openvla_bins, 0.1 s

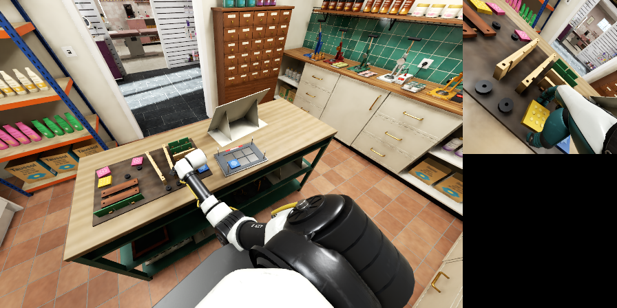R -221 105 828, 0 69 72, -62 -57 54, 65, tips 15 7 124, 24 87 125, 6 87 126, -10 40 66, -21 39 60. Base. Head -40 46. Camera 693, 0 -69 -72

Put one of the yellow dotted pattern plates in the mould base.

128 128 128 128 128 128 147 128 128 128 128 128 128 128 128 128 128 128 128 128 128 128 128 128 128 128 128
